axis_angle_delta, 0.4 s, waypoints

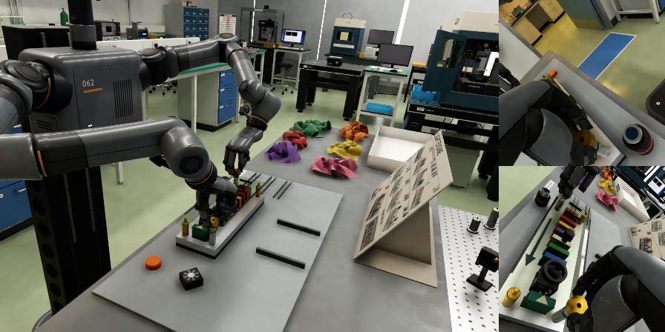R 541 -107 110, 0 -1 -100, 20 98 -1, 18, tips 17 29 123, 25 65 124, 6 61 124, -14 43 57. L 453 169 109, 0 0 -100, 21 98 0, 18, tips 17 -30 123, 25 -65 124, 6 -64 124, -13 -42 57. Base. Camera 888 -691 545, -38 83 -40, 89 44 7

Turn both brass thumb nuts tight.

right position: 0.0 -0.1 0.0; rotation: 0.01 -0.01 -1.00 45.1; gripper: 0.3; thumb: 0.3 2.3 -0.8; index: -0.1 -1.3 -0.4; middle: 0.0 -1.1 -0.5; ring: 0.0 0.0 0.0
left position: -0.2 -0.3 0.0; rotation: 0.00 0.00 -1.00 45.9; gripper: 0.4; thumb: 0.3 -2.5 -0.9; index: -0.1 1.0 -0.3; middle: 0.0 1.2 -0.5; ring: 0.0 0.1 0.0
base: 0.0 0.0 0.0
